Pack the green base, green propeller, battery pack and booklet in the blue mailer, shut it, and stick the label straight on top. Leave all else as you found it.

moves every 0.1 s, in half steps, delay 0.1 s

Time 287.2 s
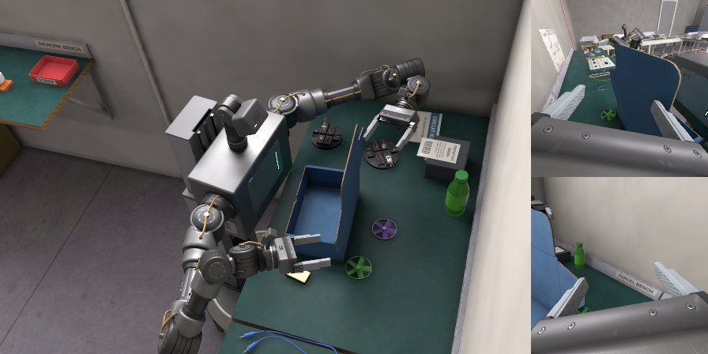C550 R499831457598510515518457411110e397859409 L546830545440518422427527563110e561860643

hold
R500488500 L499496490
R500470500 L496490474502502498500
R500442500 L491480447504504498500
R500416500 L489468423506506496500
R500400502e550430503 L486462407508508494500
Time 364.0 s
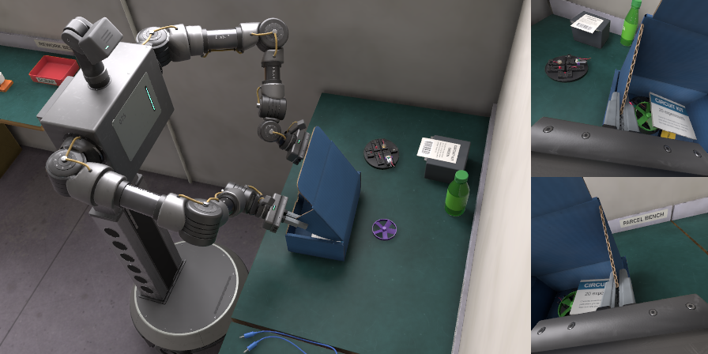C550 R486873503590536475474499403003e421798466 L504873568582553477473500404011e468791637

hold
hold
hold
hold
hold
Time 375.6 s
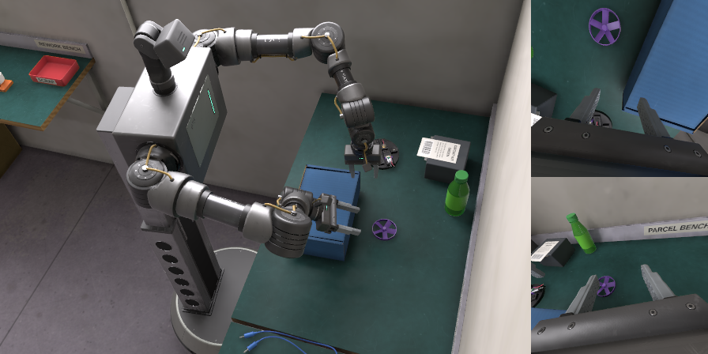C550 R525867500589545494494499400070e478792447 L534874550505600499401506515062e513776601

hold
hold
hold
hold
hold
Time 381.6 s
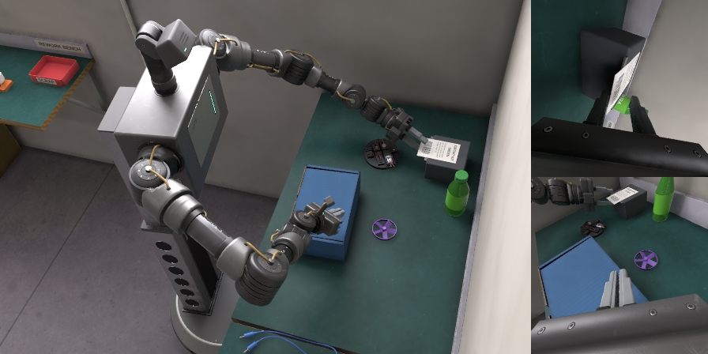C550 R513871513557558559572500430003e460797419 L590887588574533441532406488034e484835646

L500500500500500500465
hold
hold
hold
hold
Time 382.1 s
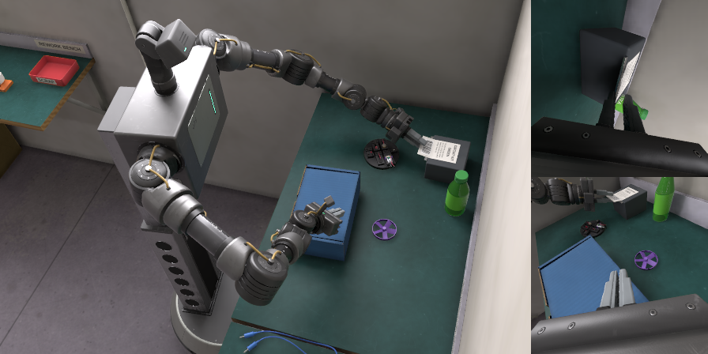C550 R513871513557558559572500430003e460797419 L590887588574533441532406488000e484835646

hold
hold
hold
L498480500
R498498500 L496458502
L492430502
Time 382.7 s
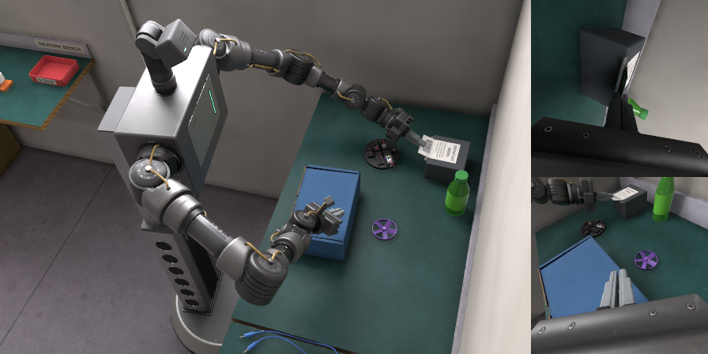C550 R513871513557558559572500430003e460797419 L590885588574533441532406488000e484833648

R496498500502500498500 L486414501
L472412492500500498500e487466557
R498500498 L457430481500498496500e481476551
L436460464498498496500
R500498500 L419482451498498494500
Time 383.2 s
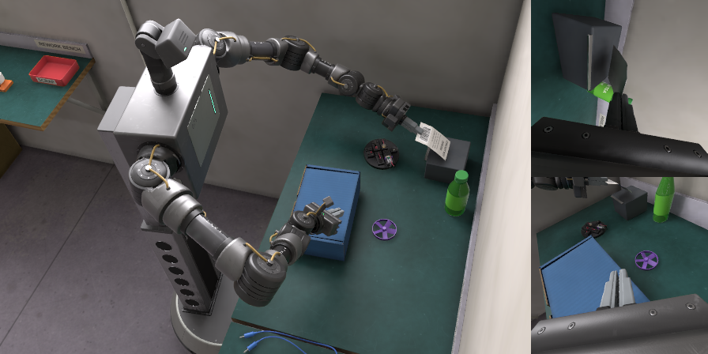C550 R512871513557557559572500430003e460798419 L583868587575532442531406488000e479828660

L403498440496498494500
L394504436496498492500
L390508433496498492500
L386510433498498492500
L388508433498496494500
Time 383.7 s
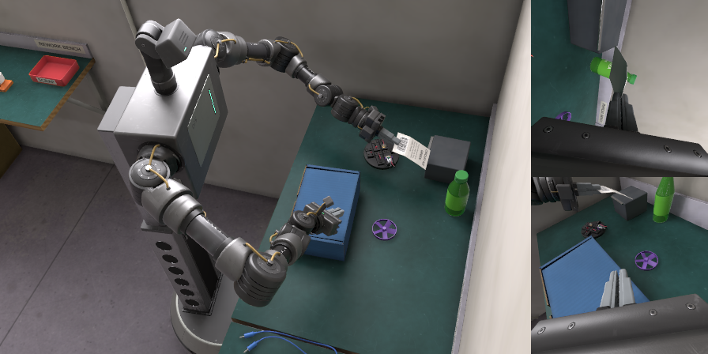C550 R512870513557557559572500430003e460797419 L560868573577527443526404490000e468837663

L386506435496496494500
L386504435496496494500
L388504437496496492500
L386504437498496492500e437566452
L387502439498496492500
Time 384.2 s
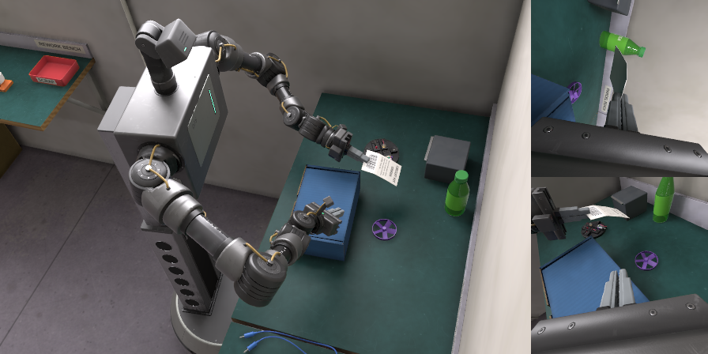C550 R512871513557557559572500430003e460797419 L533869557580521445521402493000e454852655

L387502439498498494500
L386502437496498494500
R498502502 L387504439496496492500
R494504506 L387506441496496492500
R487508513 L399514450498496494500
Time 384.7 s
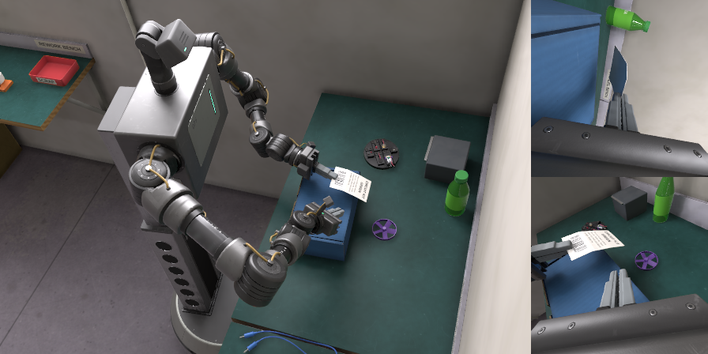C550 R512871513557557559572500430003e460798419 L506870543583516446516401495000e433865640

R485514523 L414524463498498496500
R484522539 L435540478
R487530557 L454550491e467504490
R497534576 L474544500e484502497
R509538583 L486534501e492500500
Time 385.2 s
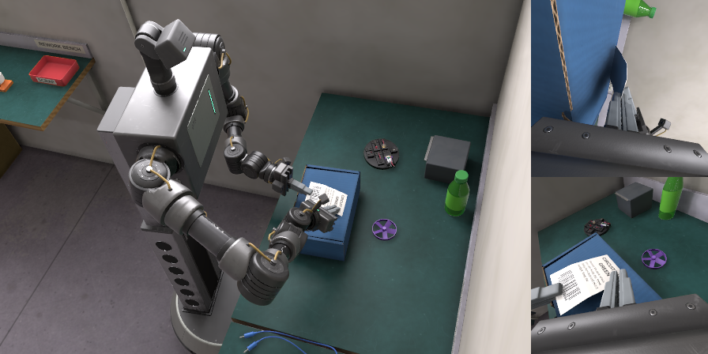C550 R509875522557557559572500430003e463805426 L489878537584513447514401496000e421868634

R512538565 L492520502500500500500e494500500
R508536539
R503528514
R500520504 L500500498500500500512
hold
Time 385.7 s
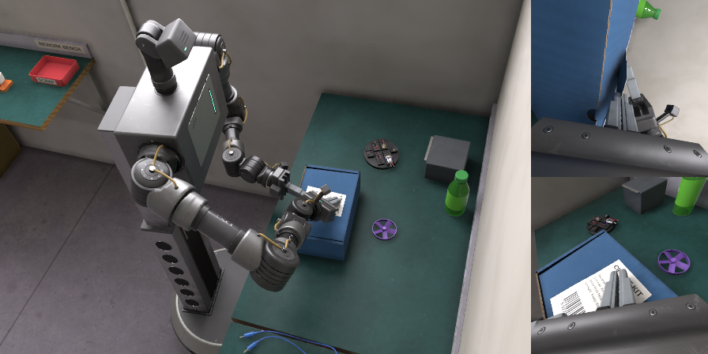C550 R511884533557557559572500430003e467812436 L487881537584513447513401497000e420868634

hold
hold
hold
hold
hold
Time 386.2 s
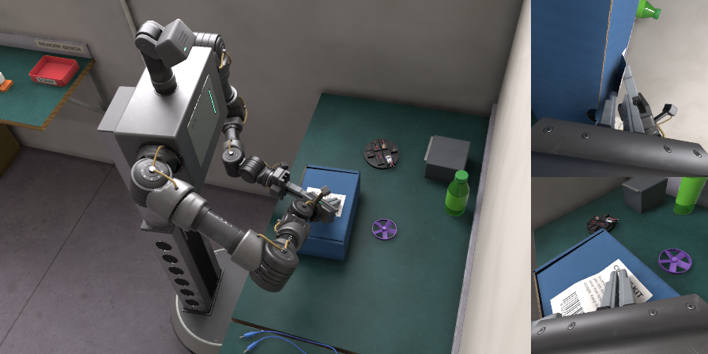C550 R511884533557557559572500430003e466813436 L488881537584513447513401497012e420868634

R500504500 L484498505
R500506500 L463496512
L440490528
R496504498 L427484546
R496494498 L429482550
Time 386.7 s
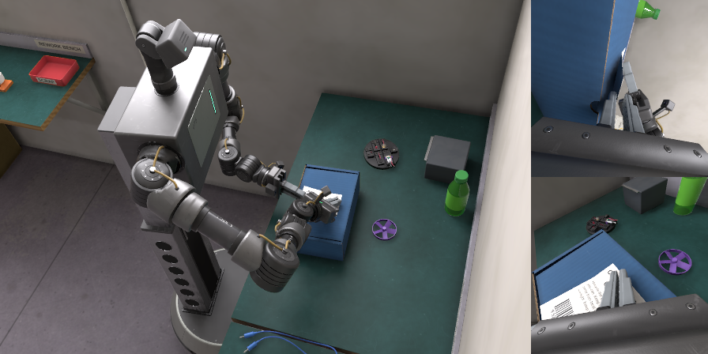C550 R511884533557557559572500430003e466813436 L481880540584513447514401497012e414867639

R488482503 L445482545
R459478512e500494496 L472488526
R433490518e494512500 L489496509
R441512515e488528503
R469526508
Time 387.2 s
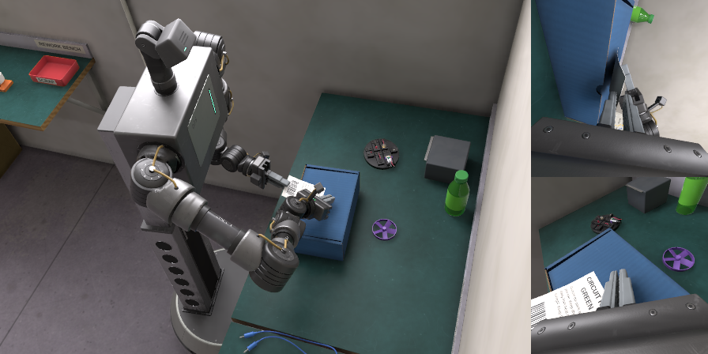C550 R502882535557557559572500430003e466814435 L472877547584513447514401497012e408864645

R492522502
hold
R498490500
R490480503
R459476512
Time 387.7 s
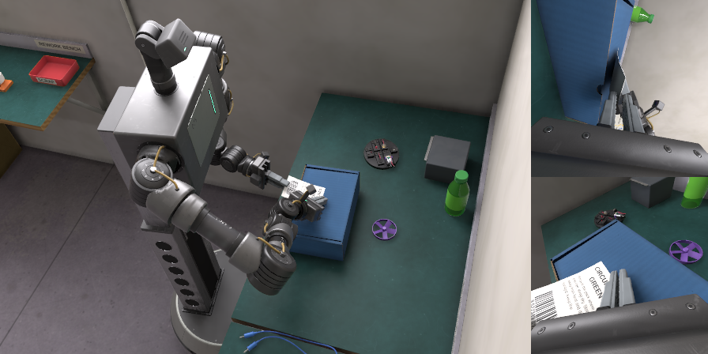C550 R500884536557557559572500430003e465816435 L472877547584513447514401497012e408864645

R431490520
R439512516
R469526508
R494522502
R500512500
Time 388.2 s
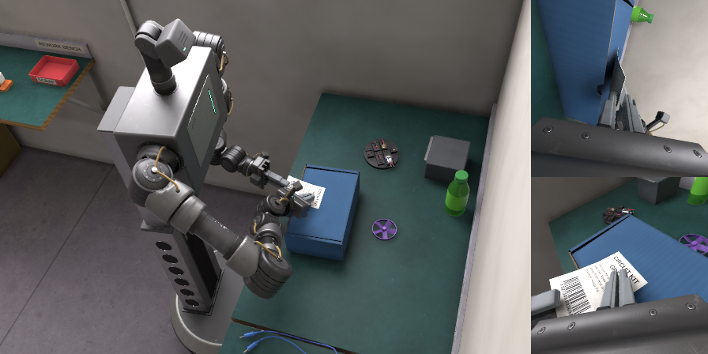C550 R490884539557557559572500430003e461823436 L471877547584513447513401497012e408864645

hold
hold
hold
hold
hold
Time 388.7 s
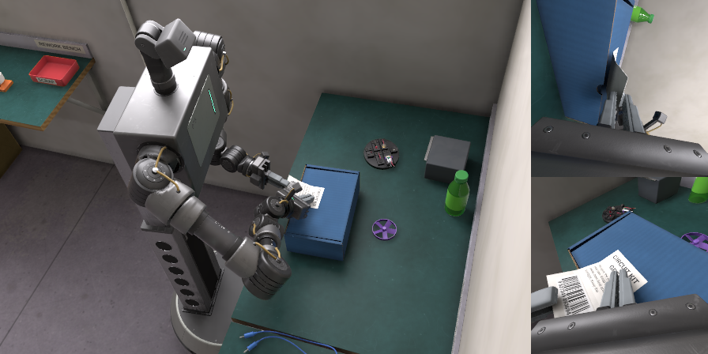C550 R490885539557557559572500430003e461823436 L471877547584513447513401497012e408864645

R502486496 L487488517500500500540
R502466492500500502540e515466491 L474474535500500500540e486484533
R505432480500500500540e522438475 L463466546500500500540e479478545
R504412472500500500540 L465468544500500500528e480478541
R504418468498500500540 L476480527e484484525
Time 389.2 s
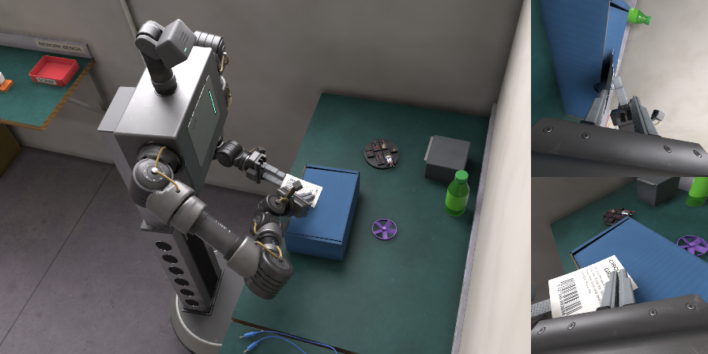C550 R490879537557557559572501430003e463818434 L468874552584513447514401496046e406862650

R502440472500500500540
R501468482500500500529 L500498500
hold
hold
hold
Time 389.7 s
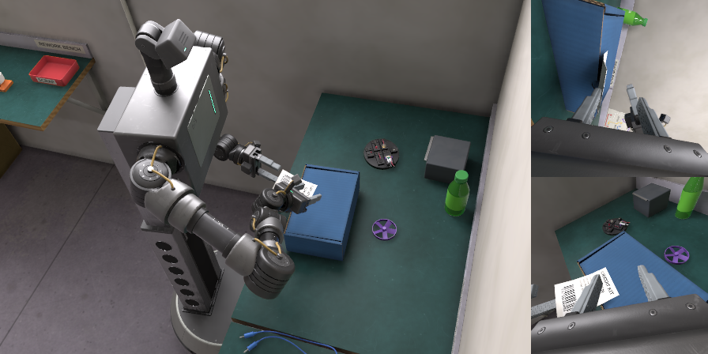C550 R491866532557557559572500430060e464806428 L465871555584514447514401496059e404860653

hold
hold
hold
hold
hold
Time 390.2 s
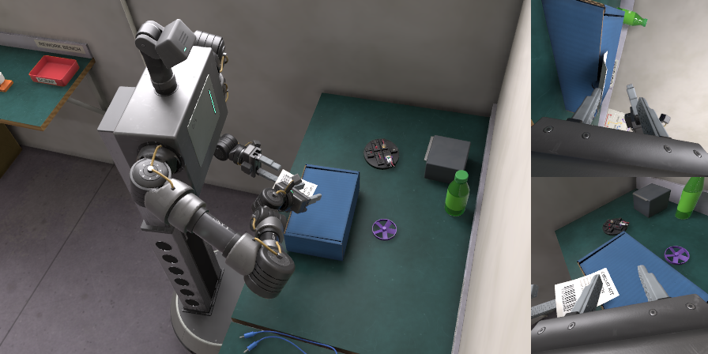C550 R491866532557557559572500430060e464806428 L465871556584513447514401496059e404860653

R500498500500500500460 L502504500500500500490
R500498500500500500460 L506510498500500500474
R500500500500500500460 L510516495
L510520493500500500465
L510520495
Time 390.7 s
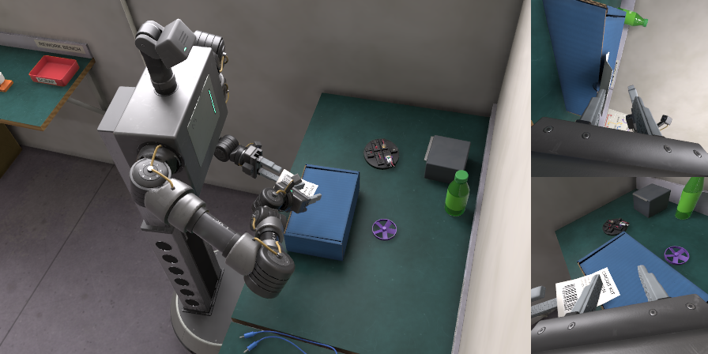C550 R491866532557557559572500430060e464806428 L466873555584513447514401497031e405860652

L508520496500500500476
R500498500500500500460 L506520496
R500498500500500500465 L502518496
L502512498
hold
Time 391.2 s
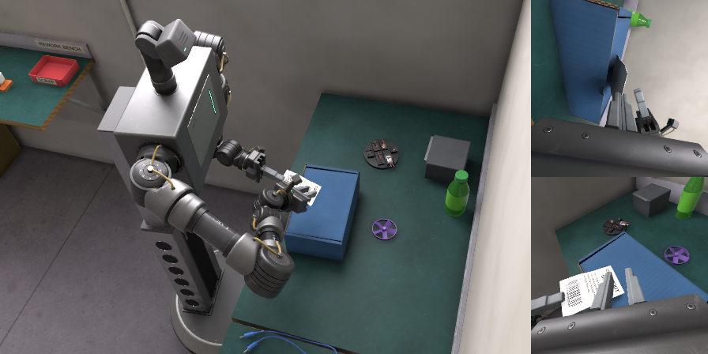C550 R491866532557557559572500430010e464806428 L468878554584513447513401497000e406861651

hold
hold
hold
hold
R513498491500498500500 L511486491502496500500
R529498482500496500500 L523474479502494502500
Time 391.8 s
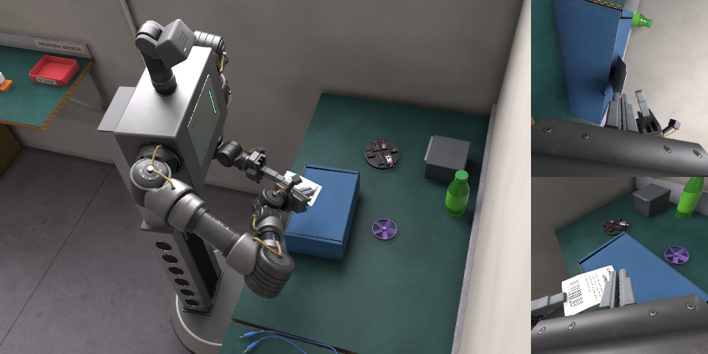C550 R491866532557557559572500430004e464805428 L468878554584513447513401496000e406861651

R556500469500494500500 L546468463504490504500
R570506464500494500500 L561474450504486506500
R578512467500494500500 L572480442506484508500e520538393
R570516476500494502500 L572488442506484508500e525534389
R553518493 L559502451506486508500e522524403
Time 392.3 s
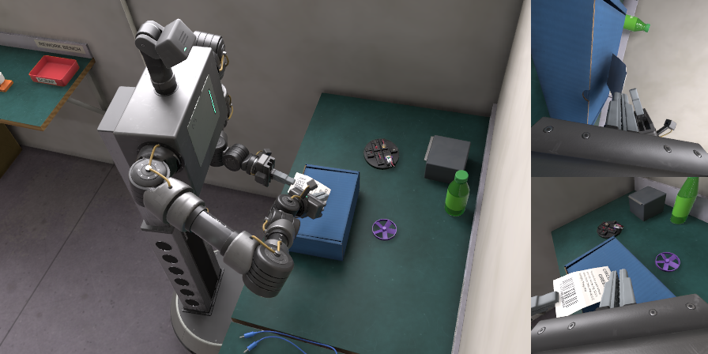C550 R505867525554557562575500434004e465797425 L480872544588519457518402495000e410869631

R533520512500496500500 L540516464505488510500
R514528527 L515528483507494516500
R504532534 L498534496507498520500
R498538534e514530535 L490534501507500524500
R498540528 L492532504507500524500
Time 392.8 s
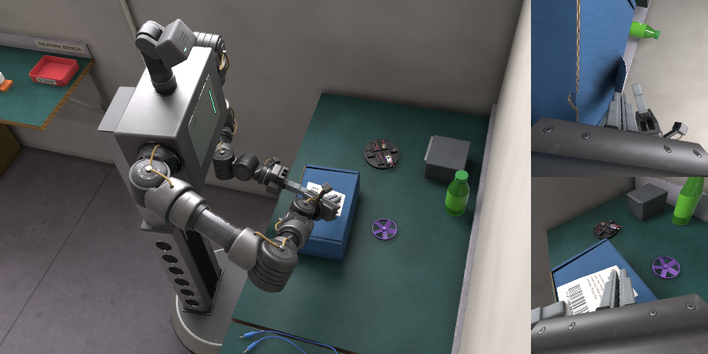C550 R511873529553557563577500436004e468802431 L486877538588531464530405491000e410871620

R497540520 L496524502505500520500
R497536514 L500518500505500514500
R498524508
L500504498
hold
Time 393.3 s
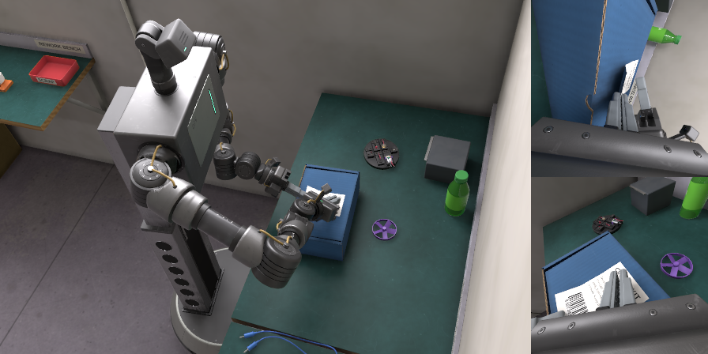C550 R510881533553557563576500436004e469807435 L486882538583543465542410488000e409871617

hold
hold
R500508500
R500518500
R500522500
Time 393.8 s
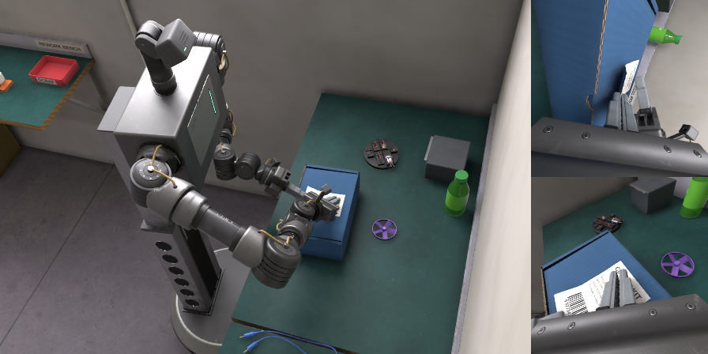C550 R510883533553557563576500435004e468808436 L486882538583543465542410488000e409871617

R500518500
hold
L500498500500500500512
hold
hold
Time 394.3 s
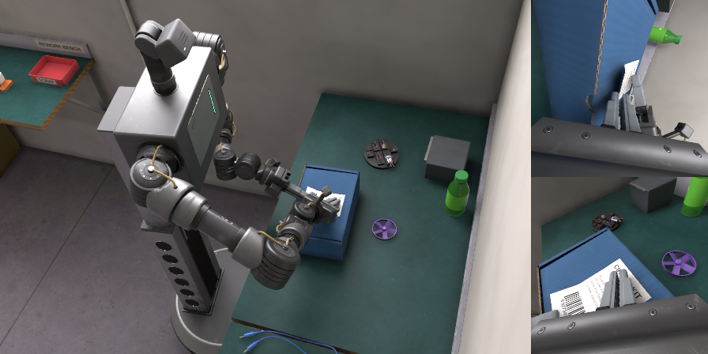C550 R511884533553556563576500435004e468810436 L486882538583543465542410488012e409871617

hold
hold
hold
hold
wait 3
L502500500
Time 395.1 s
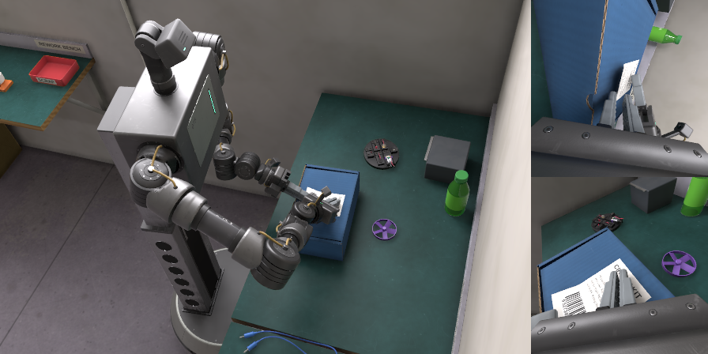C550 R510884533553556563576500435004e468810436 L486882538583543465542410488012e409871617

L504500500
hold
hold
hold
L498502502
L492502502
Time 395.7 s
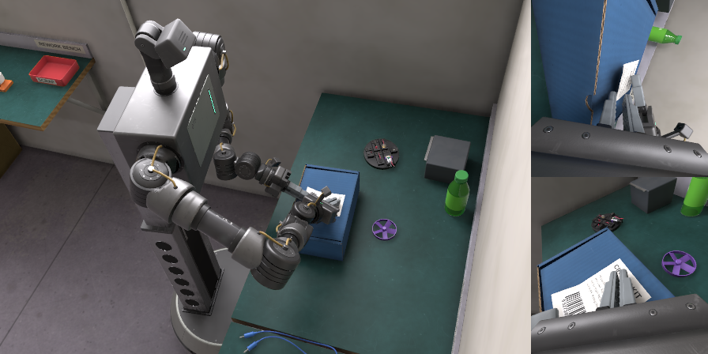C550 R510884533553556563576500435004e468810436 L486882538583543465542410488012e409871617

L488500503
L484500505
L480498507
L478498507
L486498505
